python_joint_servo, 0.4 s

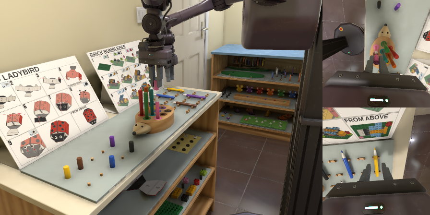R joints 77 56 -99 66 -73 3 -67, 503 -430 80, -7 1 -100, -20 -98 0, 32. L joints 103 17 -111 104 -71 8 75, 422 26 191, 0 0 -100, 98 -20 0, 15. Torso joints 809. Base. Camera 108 920 468, 29 -88 -36, -95 -30 -3
right.servo_j([1.352, 0.969, -1.732, 1.159, -1.269, 0.046, -1.167])
right.gripper.move(0.032)
left.servo_j([1.790, 0.295, -1.932, 1.816, -1.232, 0.131, 1.304])
left.gripper.move(0.015)
torso.move(0.809)
base.move(0.000, 0.000, 0.000)

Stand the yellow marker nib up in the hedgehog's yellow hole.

right.servo_j([1.320, 0.773, -1.861, 0.862, -1.295, 0.224, -1.253])
left.servo_j([1.744, 0.286, -1.963, 1.791, -1.199, 0.087, 1.288])
left.gripper.move(0.000)
